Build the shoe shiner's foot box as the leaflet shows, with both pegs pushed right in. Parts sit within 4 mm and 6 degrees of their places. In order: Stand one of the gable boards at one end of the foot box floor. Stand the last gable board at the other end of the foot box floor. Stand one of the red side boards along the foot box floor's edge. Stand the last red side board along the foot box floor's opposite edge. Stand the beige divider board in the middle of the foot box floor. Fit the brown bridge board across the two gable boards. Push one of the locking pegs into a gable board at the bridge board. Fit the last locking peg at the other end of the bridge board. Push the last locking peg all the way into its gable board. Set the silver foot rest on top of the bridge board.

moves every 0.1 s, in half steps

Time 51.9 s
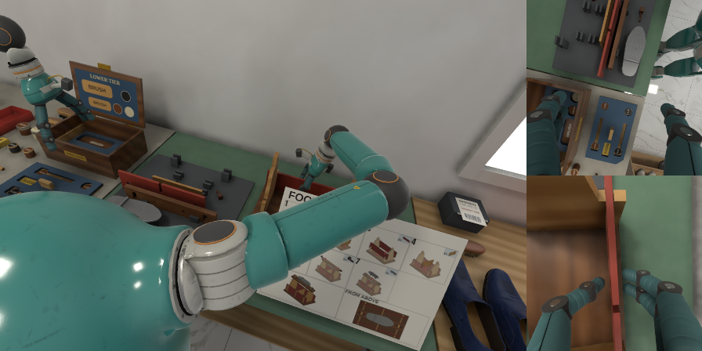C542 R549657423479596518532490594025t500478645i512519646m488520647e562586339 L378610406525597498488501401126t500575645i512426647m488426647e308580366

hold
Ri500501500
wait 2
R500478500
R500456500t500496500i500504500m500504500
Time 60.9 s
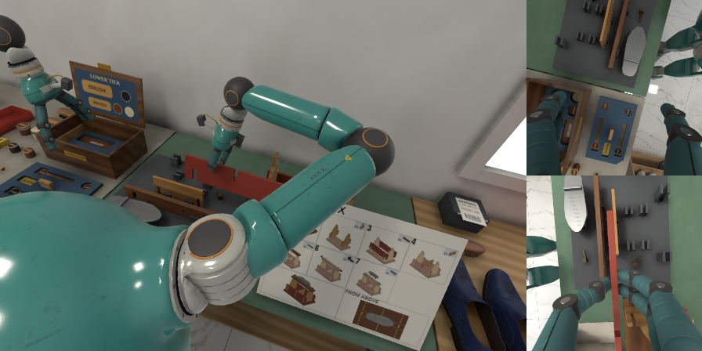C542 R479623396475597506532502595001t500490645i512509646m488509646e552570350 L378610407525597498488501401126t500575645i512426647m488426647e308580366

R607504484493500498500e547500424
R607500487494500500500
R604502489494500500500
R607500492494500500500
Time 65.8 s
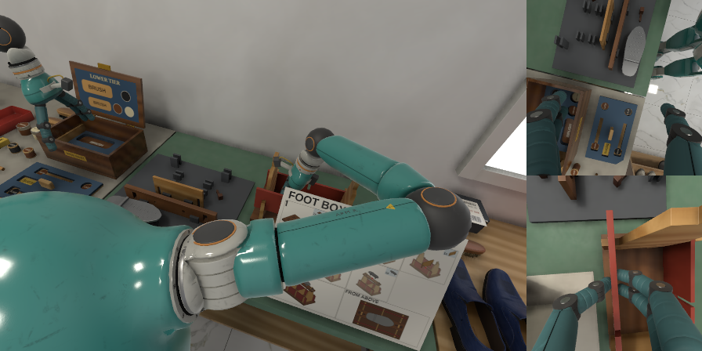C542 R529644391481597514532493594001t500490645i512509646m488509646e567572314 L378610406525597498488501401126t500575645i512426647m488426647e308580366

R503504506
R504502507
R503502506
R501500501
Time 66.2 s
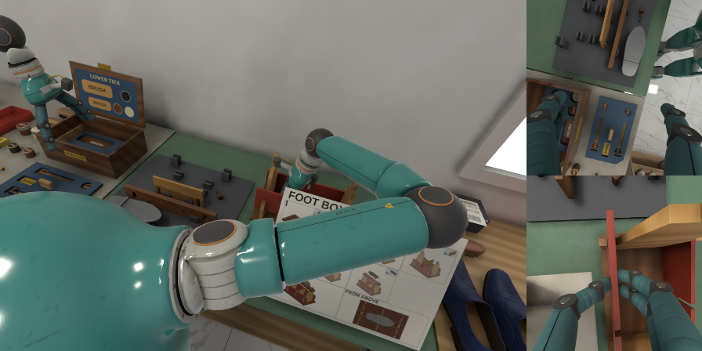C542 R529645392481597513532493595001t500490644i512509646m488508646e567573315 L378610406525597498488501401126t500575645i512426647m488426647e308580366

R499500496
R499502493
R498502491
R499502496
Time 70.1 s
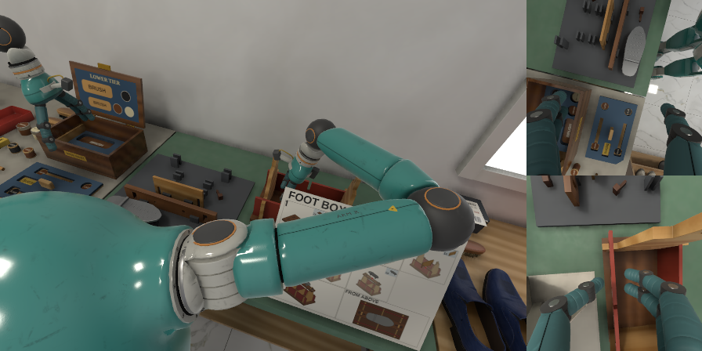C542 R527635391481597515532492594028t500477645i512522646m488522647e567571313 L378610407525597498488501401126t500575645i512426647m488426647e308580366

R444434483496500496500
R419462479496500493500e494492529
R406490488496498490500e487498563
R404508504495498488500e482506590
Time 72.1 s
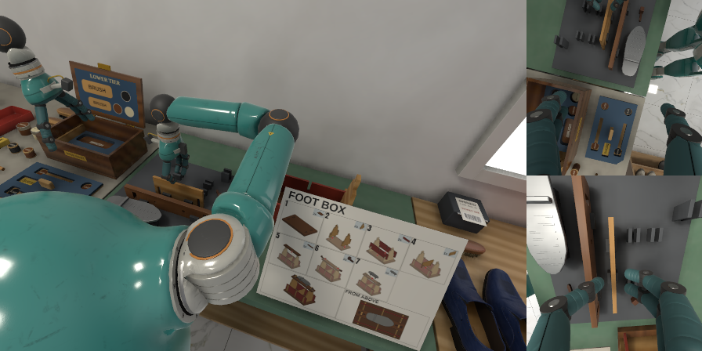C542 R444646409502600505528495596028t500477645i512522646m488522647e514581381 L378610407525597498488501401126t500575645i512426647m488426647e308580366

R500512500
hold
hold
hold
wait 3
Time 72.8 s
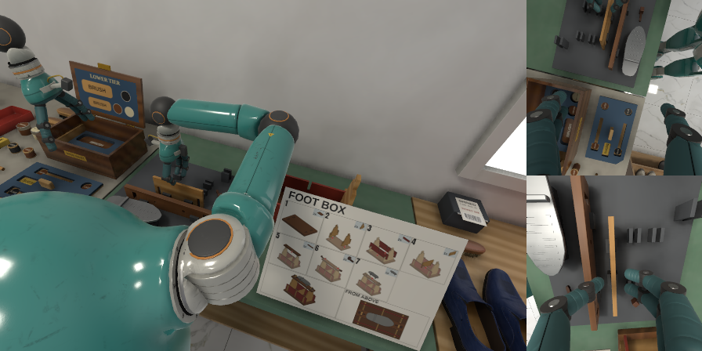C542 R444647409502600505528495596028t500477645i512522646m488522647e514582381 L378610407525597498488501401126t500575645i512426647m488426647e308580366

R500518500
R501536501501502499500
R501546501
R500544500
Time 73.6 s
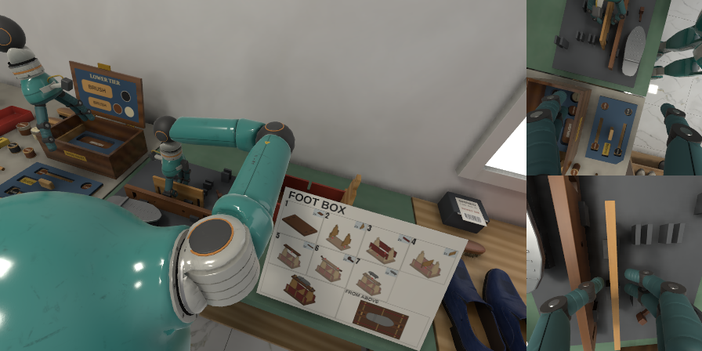C542 R444661409502600506529494595028t500477645i512522646m488522647e513590382 L378610407525597498488501401126t500575645i512426647m488426647e308580366

hold
Rt500503500i500497500m500496500
Rt500504500i500496500m500495500
Rm500495500
Rt500504501i500496501m500495500
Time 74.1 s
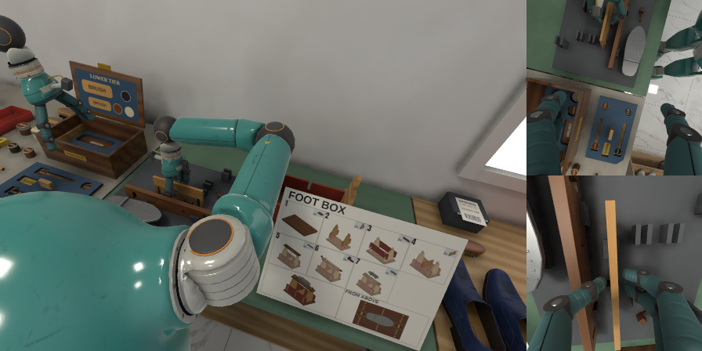C542 R444661409502600506529494595021t500481645i512519646m488517647e513590382 L378610407525597498488501401126t500575645i512426647m488426647e308580366

Rt500504501i500496501m500495500
Rt500504500i500495500m500495500
Rt500506500i500494500m500495500
Rt500505500i500494500m500495500
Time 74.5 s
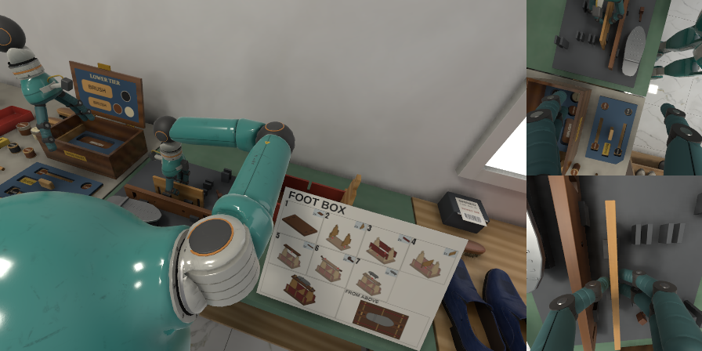C542 R444661409502600506529494595008t500487646i512513647m488511647e513590382 L378610407525597498488501401126t500575645i512426647m488426647e308580366

Rt500505500i500494500m500495500
Rt500501500i500494500m500499500
Rt500502499i500498499m500498499
Rt500513494i500491496m500490496
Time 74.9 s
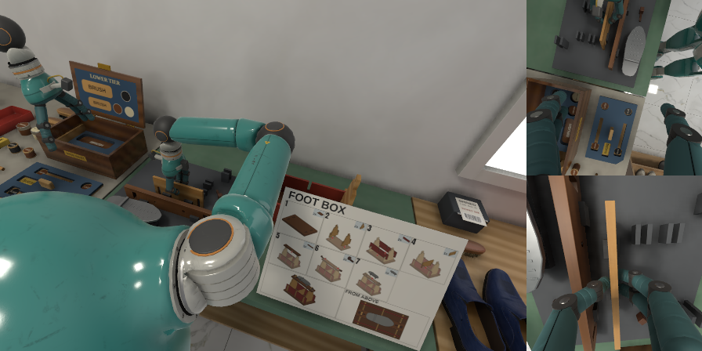C542 R444661409502600506529494595005t500488646i512510647m488510647e513589382 L378610407525597498488501401126t500575645i512426647m488426647e308580366

Rt500524487i500483491m500481491
Rt500531481i500477487m500476487
hold
Rt500529482m500476487
Ri500477488
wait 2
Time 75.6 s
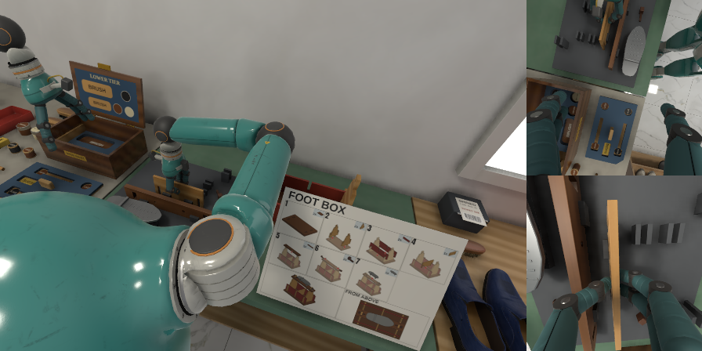C542 R444661409502600506529494595001t500490645i512509646m488509646e513590382 L378610407525597498488501401126t500575645i512426647m488426647e308580366

R500478500
R501454499
R507434499500504500500e510458493
R517426495500508500500e517452490
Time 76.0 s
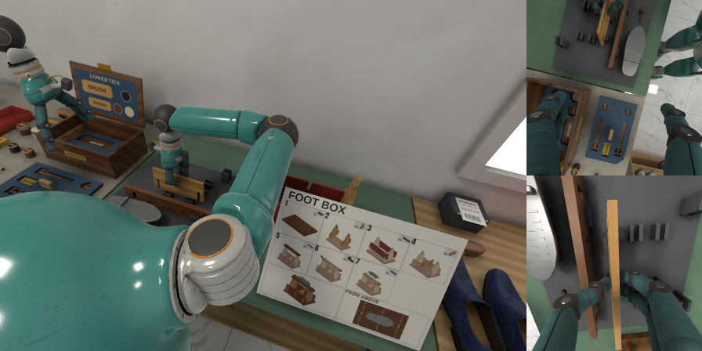C542 R445652409502600506530494595001t500490645i512509646m488509647e515585381 L378610407525597498488501401126t500575645i512426647m488426647e308580366

R543424491500518497500e535452482
R564430485502526496500e549456474
R579434482503532494500e558456466
R586440481502534493500
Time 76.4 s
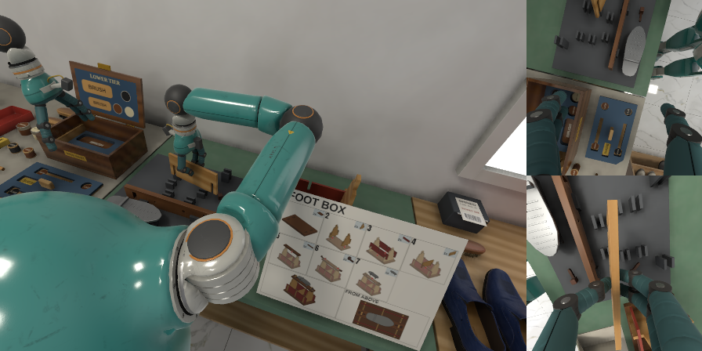C542 R460635405507600507549491586001t500490645i512509646m488509647e525574375 L378610407525597498488501401126t500575645i512426647m488426647e308580366

R586446481500534494500
R587446483502536496500
R588444487502536493500
R587442491502536493500
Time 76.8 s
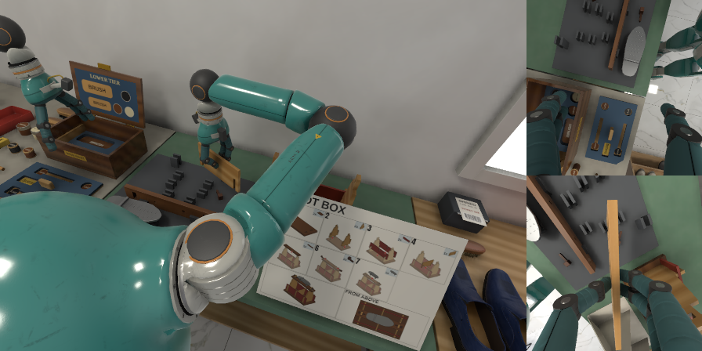C542 R479623402512599506570487570001t500490645i512509646m488509646e538568365 L378610406525597498488501401126t500575645i512426647m488426647e308580366

R584440494502536493500
R584440497502536493500e536468451
R584440500502536493500
R585438504503536494500
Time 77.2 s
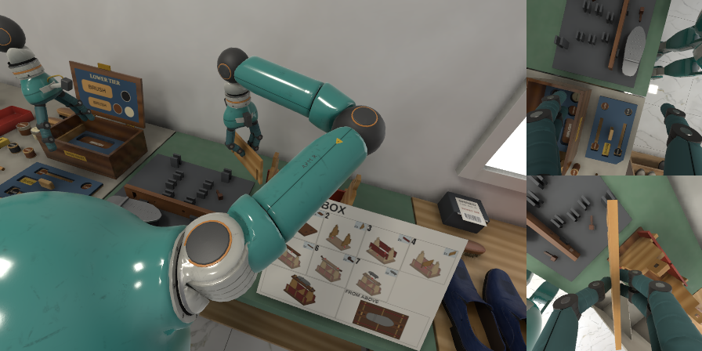C542 R498609401518598503586483548001t500490645i512509646m488509646e546562354 L378610406525597498488501401126t500575645i512426647m488426647e308580366

R585444504503534494500
R583454505502534493500
R580470505502536493500
R578486505502536493500e516490470
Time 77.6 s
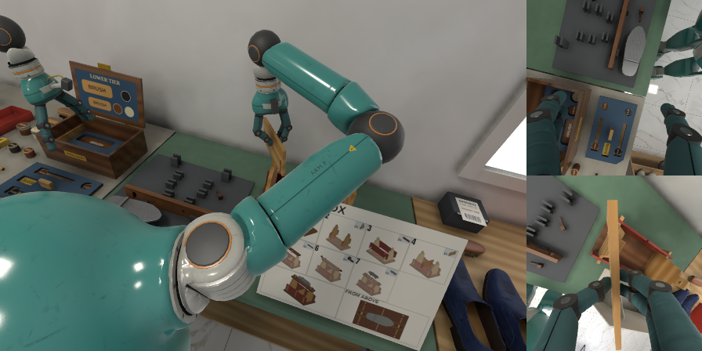C542 R516601402522598499595479523001t500490645i512509646m488509646e551560347 L378610407525597498488501401126t500575645i512426647m488426647e308580366

R576504504502536493500e514490471
R575520505505536493500e515500475
R575542505505534493500
R571562503502534493500
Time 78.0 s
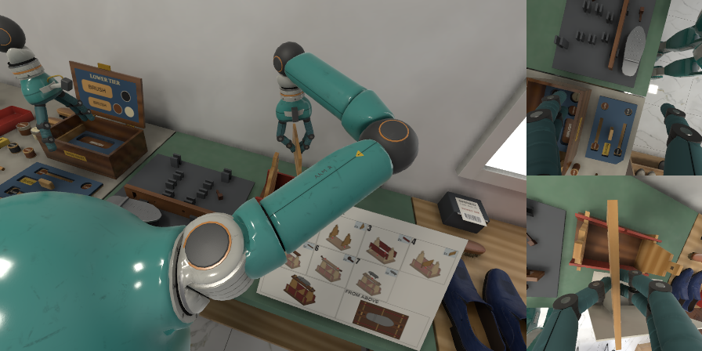C542 R533607403526596495597474497001t500490645i512509646m488509646e554560341 L378610406525597498488501401126t500575645i512426647m488426647e308580366

R566574505503534494500
R561580504503532494500
R549578504502526496500
R537574502502518496500
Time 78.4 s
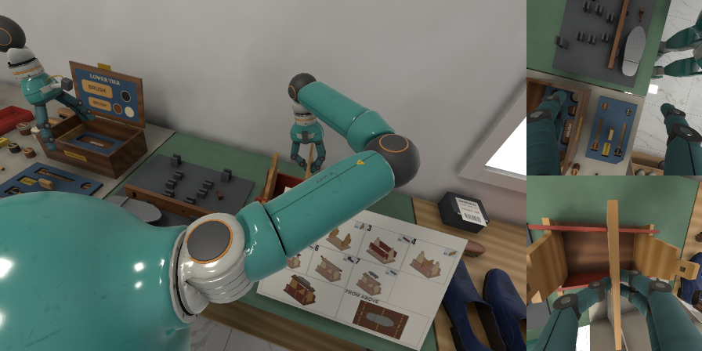C542 R545624404527596490592471475001t500490645i512509646m488509646e558566340 L378610407525597498488501401126t500575645i512426647m488426647e308580366

R523564501501512499500
R511554501501506499500
R503538500
R499526499e500502503
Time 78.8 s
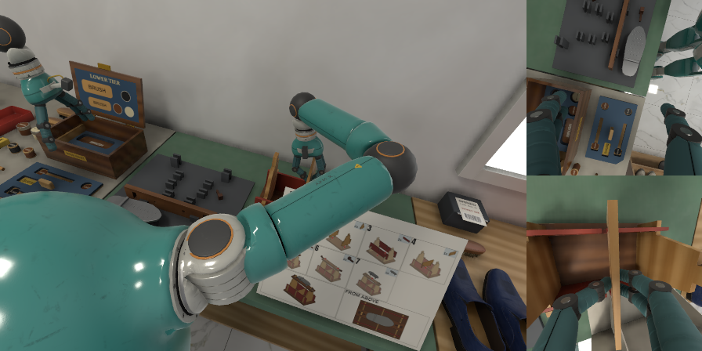C542 R548635404528595490591470471001t500490645i512509646m488509646e559570341 L378610407525597498488501401126t500575645i512426647m488426647e308580366

R499512499e499496501
hold
R500500500
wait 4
R497506500
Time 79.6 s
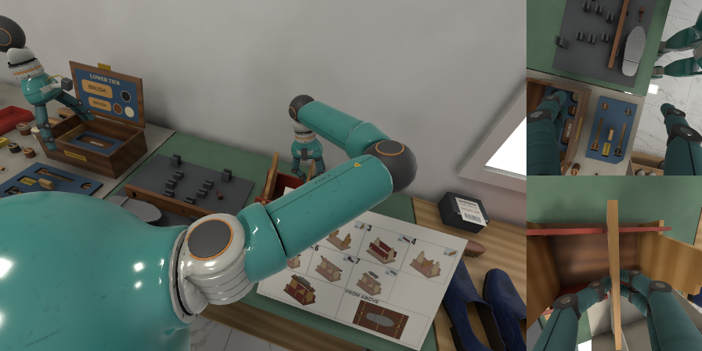C542 R547636404528595490591470472001t500490645i512509646m488509646e558570341 L378610407525597498488501401126t500575645i512426647m488426647e308580366

R494512500
R496512501
R499508501
R497504500t500528483i500477487m500475486
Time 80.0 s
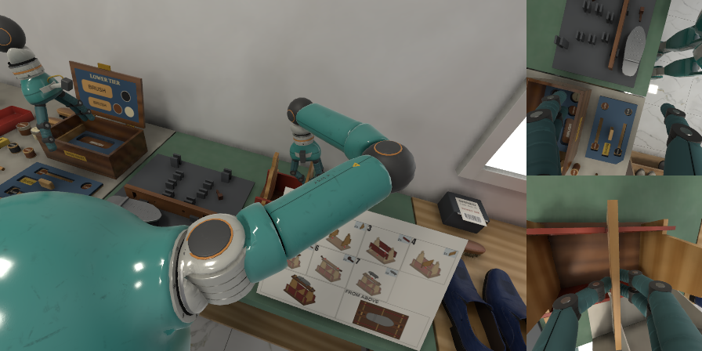C542 R547638404528595490591470472001t500490645i512509646m488509646e558571341 L378610407525597498488501401126t500575645i512426647m488426647e308580366

R496502501501500501500
R494502503
R496502501501500504500
R501502499504500510500
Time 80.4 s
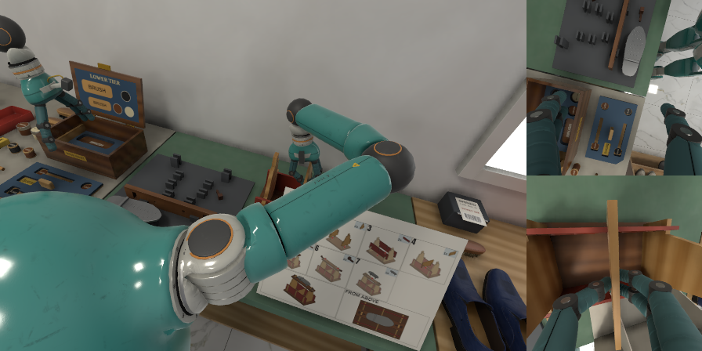C542 R546639405526596491592472471001t500490645i512509646m488508646e558571341 L378610407525597498488501401126t500575645i512426647m488426647e308580366

R510504496505500514500
R514506495505500517500
R514506495505500517500
R510502496504500513500
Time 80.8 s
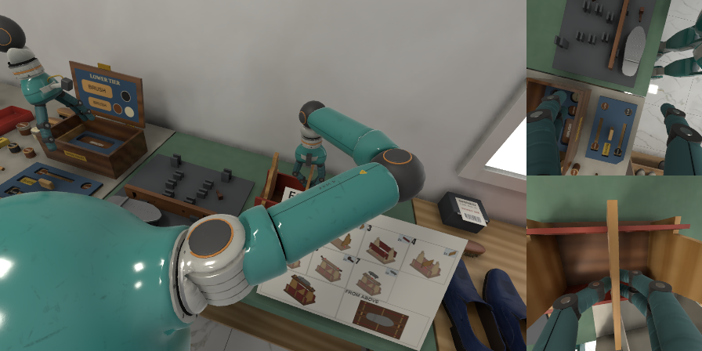C542 R548640404515599494594484471001t500490645i512509646m488508646e561571336 L378610407525597498488501401126t500575645i512426647m488426647e308580366

R504500499504500507500
R503500500
hold
R500500500
hold
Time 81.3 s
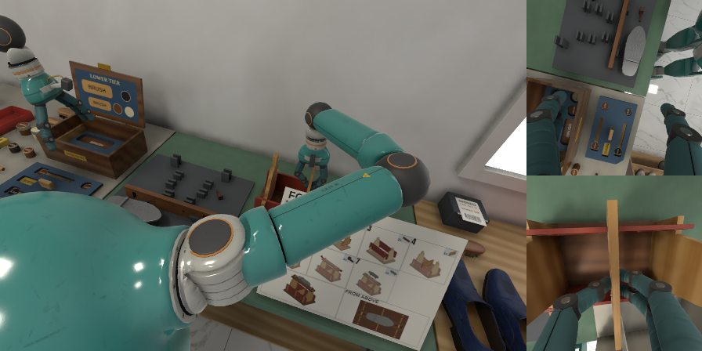C542 R549640404512599496595488470001t500490645i512509646m488508646e562571334 L378610407525597498488501401126t500575645i512426647m488426647e308580366

hold
R503508497501500504500
R509518495501498507500
R509522498
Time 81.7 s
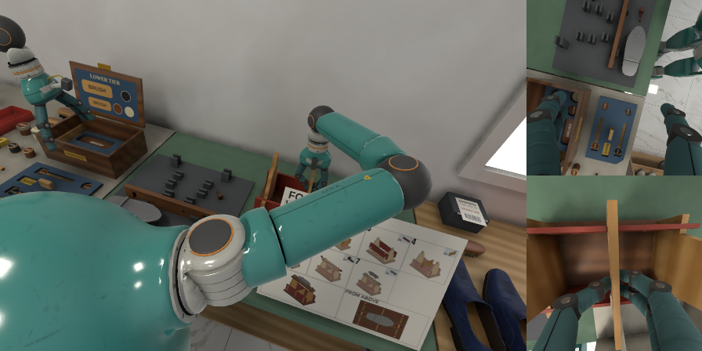C542 R550643403509600496595491471001t500490645i512509646m488508646e562572333 L378610407525597498488501401126t500575645i512426647m488426647e308580366

R504522504500500503500
R500522503
R499522499
R499518499
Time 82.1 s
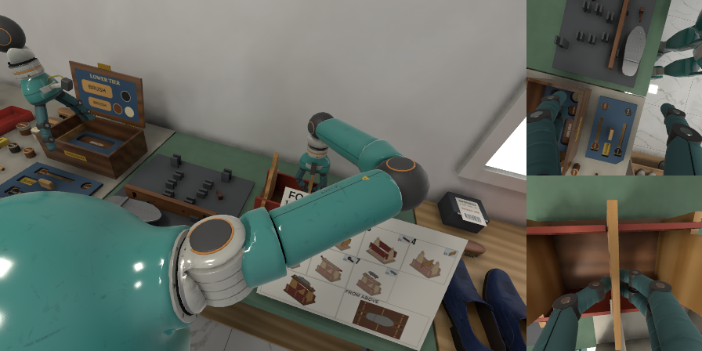C542 R550647403508600496595491471001t500490645i512509646m488508646e563574334 L378610407525597498488501401126t500575645i512426647m488426647e308580366

R497514500
R496508501
R493504501
R493502501
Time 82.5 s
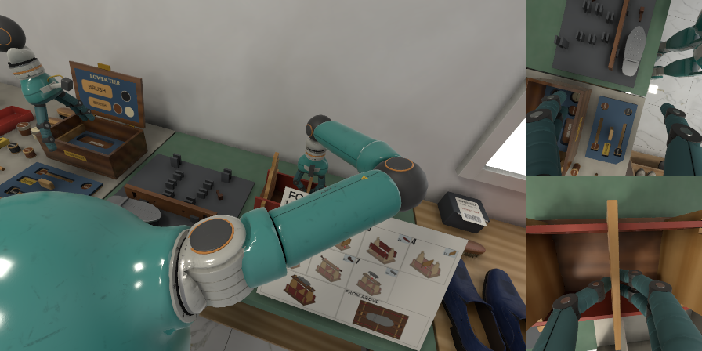C542 R549649404508600496595491471001t500490645i512509646m488508646e563574334 L378610407525597498488501401126t500575645i512426647m488426647e308580366

R494500503
R499500501
R504502499
R509502498
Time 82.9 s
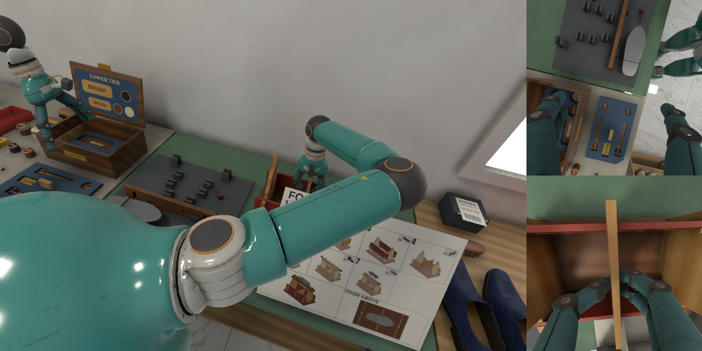C542 R549649404508600496595492471001t500490645i512508646m488508646e562574335 L378610407525597498488501401126t500575645i512426647m488426647e308580366

R510502496
R504504499
R496504501
R496506501
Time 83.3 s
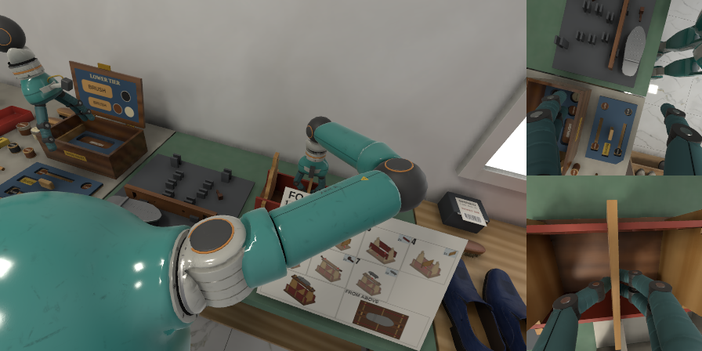C542 R549650404508600496595491471001t500490645i512509646m488508646e563575334 L378610407525597498488501401126t500575645i512426647m488426647e308580366

R497506500
hold
hold
hold
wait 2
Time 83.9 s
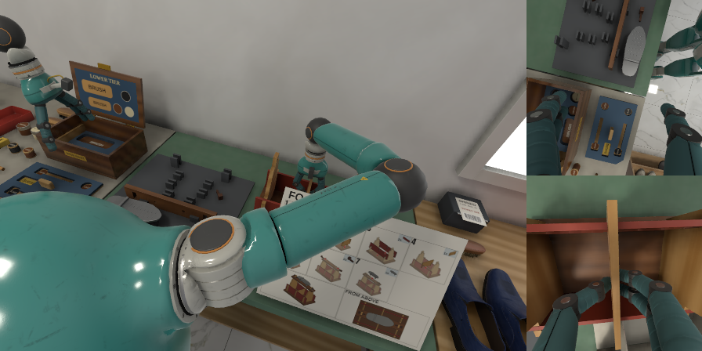C542 R549651404508600496595491471001t500490645i512509646m488508646e563575334 L378610407525597498488501401126t500575645i512426647m488426647e308580366

R500510500
R500520500
R500526500
R500526500
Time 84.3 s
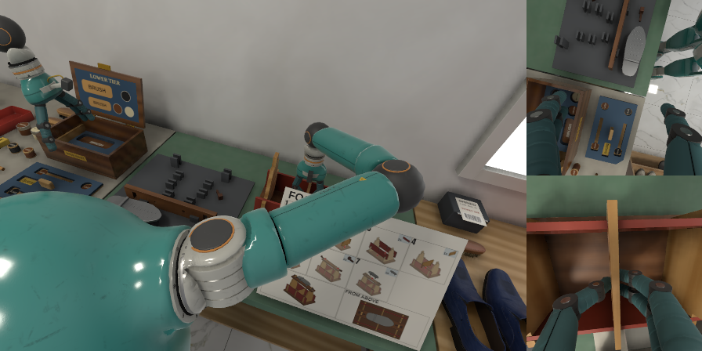C542 R549655404508600496595491471001t500490645i512509646m488508646e563576335 L378610407525597498488501401126t500575645i512426647m488426647e308580366

R500522500
R500516500
R500512500
R500508500
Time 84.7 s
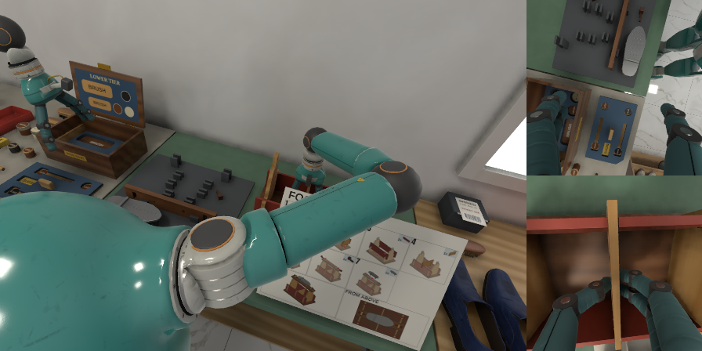C542 R549659404508600496595492471001t500490645i512509646m488508646e563578336 L378610407525597498488501401126t500575645i512426647m488426647e308580366

R500504500
Rt500522488i500482491m500481490
Rt500508497i500494498m500493497
Rt500499500i500501500m500501500
Rt500498500i500502500m500502500
Rt500497500i500503500m500503500
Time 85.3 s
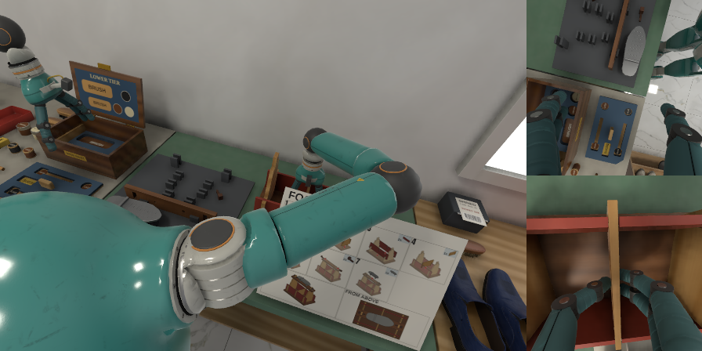C542 R549659404508600496595491471007t500487645i512511647m488511647e563578336 L378610407525597498488501401126t500575645i512426647m488426647e308580366

Rt500496500i500503500m500503500
Rt500490500i500509500m500510500
Rt500492500
hold
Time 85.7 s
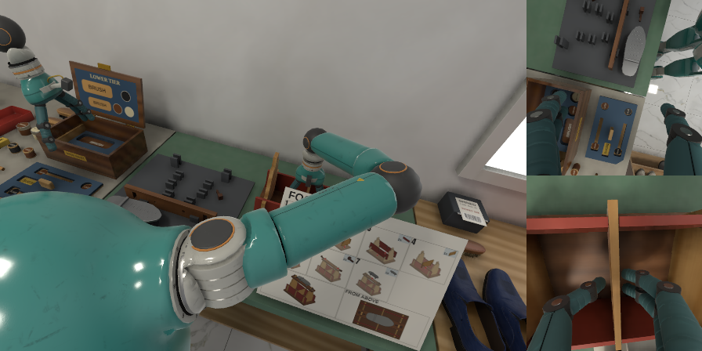C542 R549659404508600496595491471021t500480645i512518647m488518647e563578336 L378610407525597498488501401126t500575645i512426647m488426647e308580366

Ri500503500
hold
hold
L517510498500502500500t500496500i500504500m500504500
L538520495500504500500t500488500i500512500m500512500
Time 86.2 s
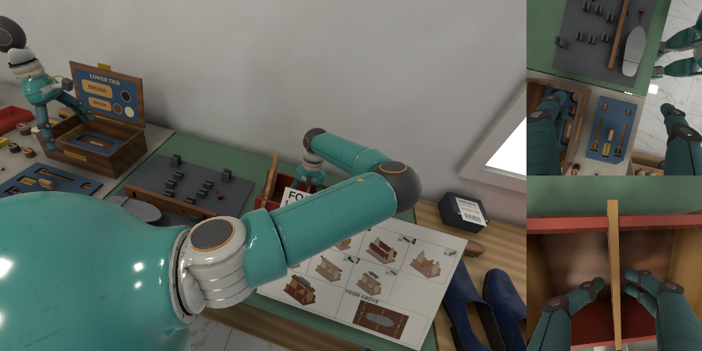C542 R549659404508600496595491471026t500478645i512521647m488521647e563578336 L379611406525597498487501401126t500574646i512427647m488427647e309580366

L560532492500506500500t500488500i500512500m500512500
L575540491501506499500t500490500i500511500m500511500
L584546488501506499500t500493500i500511500m500511500
L587548489501508499500t500495500i500511500m500511500
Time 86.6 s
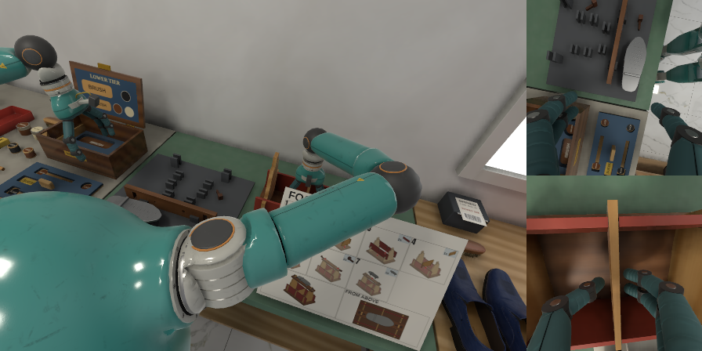C542 R549659404508600496595491471026t500478645i512521647m488521647e563578336 L394619405525597497483501401100t500560646i512443647m488443647e316586376

L587548489500508500500t500495500i500511500m500511500e554526548
L588548487500508500500t500494500i500511500m500511500
L587546489501508499500t500492500i500511500m500511500
L587548489501506499500t500491500i500511500m500511500
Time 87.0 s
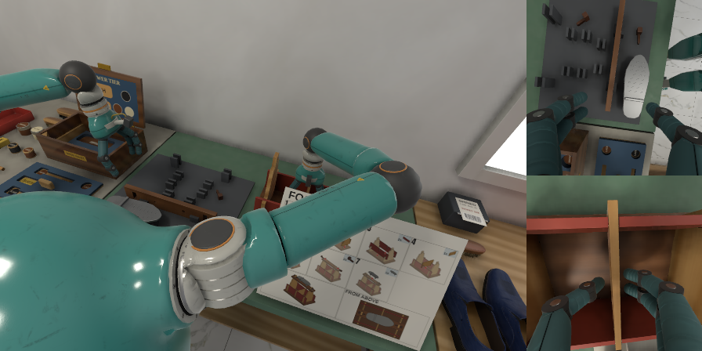C542 R549659404508600496595491471026t500478645i512521647m488521647e562578336 L411628402524597496477502403082t500554646i512455647m488455647e330592386

L587548489501506499500t500491500i500512500m500512500
L583548487501508499500t500491500i500512500m500512500
L568548489501506499500t500491500i500512500m500512500
L553550493501504499500t500492500i500511500m500511500
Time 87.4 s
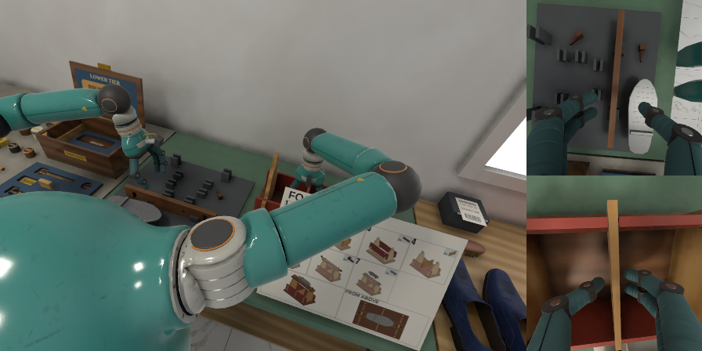C542 R549659404508600496595491471026t500478645i512521647m488521647e562578336 L431640400525597495472503404054t500542646i512470647m488470647e345599393

L533550494t500489499i500506499m500506499
L514546498t500488500i500504500m500504500
L504536499t500488500i500502500m500502500
L500524500t500497499i500505499m500505499
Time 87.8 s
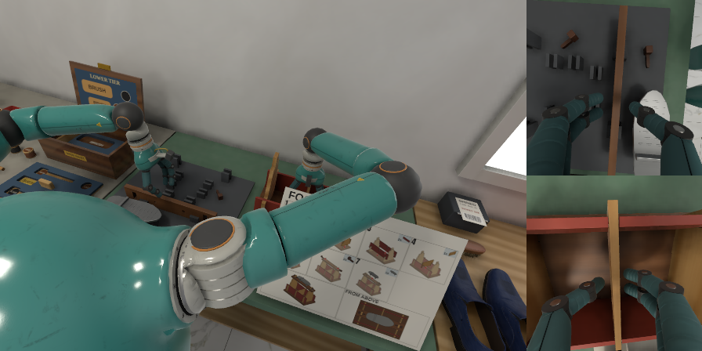C542 R549659404508600496595491471026t500478645i512521647m488521647e562578336 L436650399525597495471503404034t500528646i512477647m488477647e348605393

L500512500t500488496i500511497m500511497
L500504500t500496499i500502499m500502499
Lt500489498i500505499m500505499
Lt500502502i500494502m500494502
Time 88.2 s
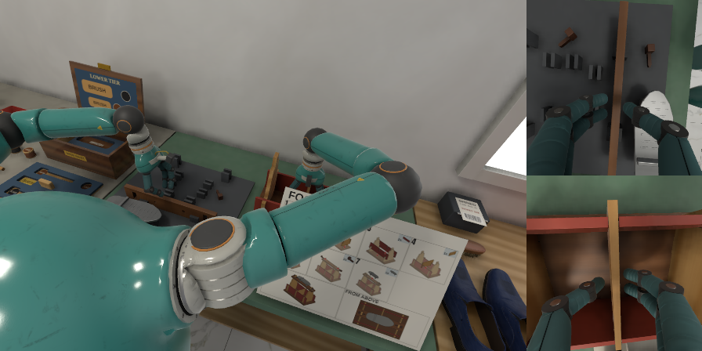C542 R549659404508600496595491471026t500478645i512521647m488521647e563578336 L436652399525597496471503404020t500520644i512483645m488483645e348606393

hold
Li500495501m500495501
hold
hold
hold
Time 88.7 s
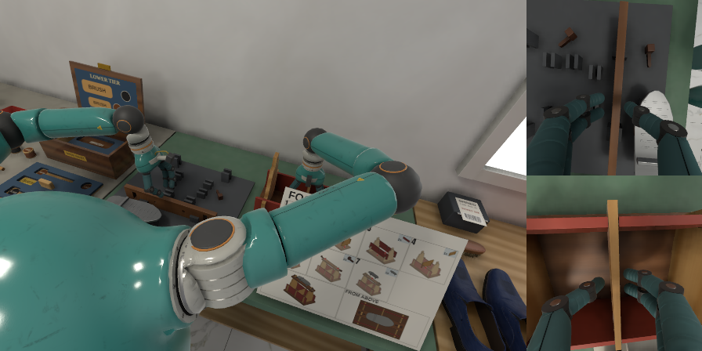C542 R549659404508600496595491471026t500478645i512521647m488521647e563578336 L436652399525597496471503404027t500523646i512478646m488478646e348606393

L499514501500504500500
L497530500
L499538499501504501500
L500538500501502501500
